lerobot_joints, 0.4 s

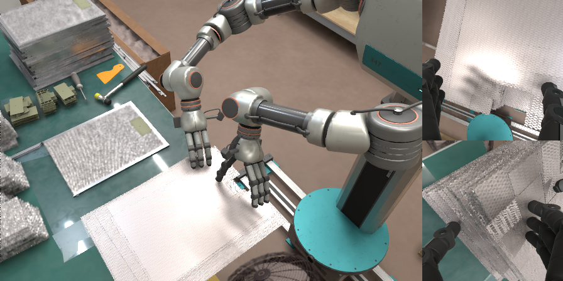R joints 47 53 -60 81 -85 57 125, 603 -261 163, 22 53 -82, 31 76 58, 88, tips 0 -53 145, 23 53 146, 0 53 146, -23 53 146. L joints 89 -12 -107 60 -110 88 -7, 593 -75 216, 39 33 -86, 18 -94 -28, 126, tips 0 76 145, 23 -74 147, 0 -74 147, -23 -74 147. Torso joints 803. Base. Camera 970 336 1051, -37 -54 -76, -82 57 0
{"right_j1.pos": 47.3, "right_j2.pos": 53.0, "right_j3.pos": -59.8, "right_j4.pos": 81.2, "right_j5.pos": -84.6, "right_j6.pos": 57.4, "right_j7.pos": 124.9, "right_grip.pos": 70, "right_thumb_x.pos": 0.0, "right_thumb_y.pos": -52.8, "right_thumb_z.pos": 144.8, "right_index_x.pos": 23.0, "right_index_y.pos": 52.9, "right_index_z.pos": 146.3, "right_middle_x.pos": 0.0, "right_middle_y.pos": 52.9, "right_middle_z.pos": 146.3, "right_ring_x.pos": -23.0, "right_ring_y.pos": 52.9, "right_ring_z.pos": 146.3, "left_j1.pos": 89.0, "left_j2.pos": -12.5, "left_j3.pos": -106.9, "left_j4.pos": 59.6, "left_j5.pos": -110.4, "left_j6.pos": 87.7, "left_j7.pos": -7.4, "left_grip.pos": 100, "left_thumb_x.pos": 0.0, "left_thumb_y.pos": 76.0, "left_thumb_z.pos": 144.8, "left_index_x.pos": 23.0, "left_index_y.pos": -74.1, "left_index_z.pos": 146.5, "left_middle_x.pos": 0.0, "left_middle_y.pos": -74.1, "left_middle_z.pos": 146.5, "left_ring_x.pos": -23.0, "left_ring_y.pos": -74.1, "left_ring_z.pos": 146.5, "t1.pos": 803.5, "forward.pos": 0.0, "left.pos": 0.0, "turn_left.pos": 0.0}

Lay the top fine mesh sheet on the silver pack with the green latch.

{"right_j1.pos": 46.6, "right_j2.pos": 54.4, "right_j3.pos": -58.8, "right_j4.pos": 78.6, "right_j5.pos": -82.1, "right_j6.pos": 58.5, "right_j7.pos": 120.5, "right_grip.pos": 68, "right_thumb_x.pos": 0.0, "right_thumb_y.pos": -53.1, "right_thumb_z.pos": 144.8, "right_index_x.pos": 23.0, "right_index_y.pos": 50.6, "right_index_z.pos": 146.5, "right_middle_x.pos": 0.0, "right_middle_y.pos": 50.6, "right_middle_z.pos": 146.5, "right_ring_x.pos": -23.0, "right_ring_y.pos": 50.6, "right_ring_z.pos": 146.5, "left_j1.pos": 88.7, "left_j2.pos": -13.1, "left_j3.pos": -107.3, "left_j4.pos": 58.3, "left_j5.pos": -110.3, "left_j6.pos": 88.1, "left_j7.pos": -8.4, "left_grip.pos": 100, "left_thumb_x.pos": 0.0, "left_thumb_y.pos": 75.8, "left_thumb_z.pos": 144.9, "left_index_x.pos": 23.0, "left_index_y.pos": -74.1, "left_index_z.pos": 146.5, "left_middle_x.pos": 0.0, "left_middle_y.pos": -74.1, "left_middle_z.pos": 146.5, "left_ring_x.pos": -23.0, "left_ring_y.pos": -74.1, "left_ring_z.pos": 146.5, "t1.pos": 803.1, "forward.pos": 0.0, "left.pos": 0.1, "turn_left.pos": 0.0}
